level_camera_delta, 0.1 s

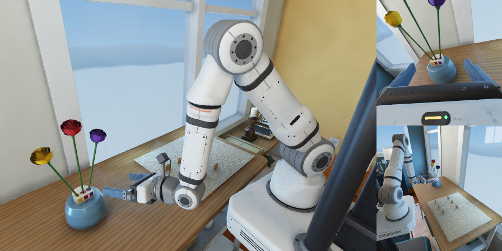R -185 451 520, -92 19 33, 38 28 88, 110. Camera 616, 2 43 90, 100 -4 0

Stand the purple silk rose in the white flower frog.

done
